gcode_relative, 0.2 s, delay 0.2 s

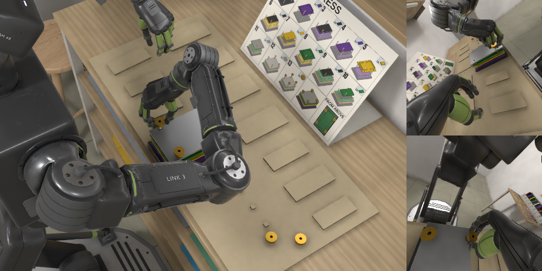R 334 52 104, -1 0 -100, -91 41 1, 17, tips 14 32 124, 23 65 125, 6 63 125, -10 43 56, -22 42 51. L 438 268 128, 0 0 -100, -25 97 -1, 30, tips 15 -25 125, 24 -69 126, 6 -70 126, -10 -40 66, -21 -39 60. Base. Camera 3 -709 1191, 30 50 -81, 85 -52 0

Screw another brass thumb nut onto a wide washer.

T1 G91 G1 X0.3 Y0.2 Z-2.1 A0.0 B0.0 C0.0 S2.0
T2 G91 G1 X0.0 Y0.0 Z0.0 A0.0 B0.0 C0.0 S29.2
